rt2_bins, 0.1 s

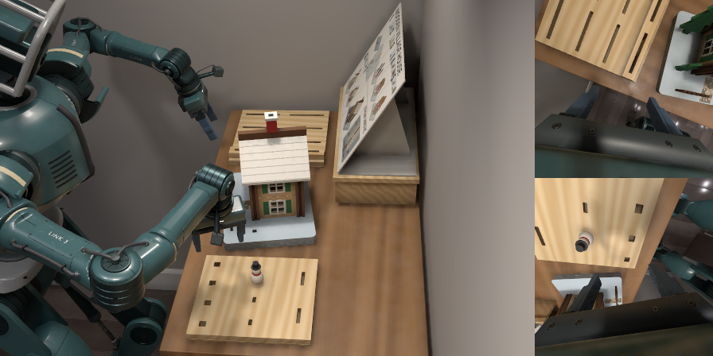R 424 -32 125, -10 25 -96, -92 -39 0, 84. L 324 437 114, 34 6 -94, 17 -98 0, 84. Base. Camera 739 -1220 1202, -13 79 -60, 99 12 -6

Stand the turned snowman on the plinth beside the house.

0 138 125 129 132 130 115 61 128 128 128 128 128 128 61 128 128 128
